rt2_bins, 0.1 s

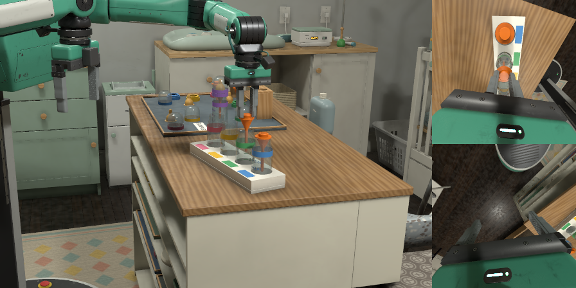R 421 -272 1097, 0 0 -100, 0 100 0, 110. L 682 95 1010, 0 0 -100, -78 -63 0, 23. Base. Camera 1116 -1316 1385, -33 90 -30, 94 35 1

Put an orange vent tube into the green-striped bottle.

0 128 128 128 128 128 128 0 128 128 123 128 128 128 208 128 128 128
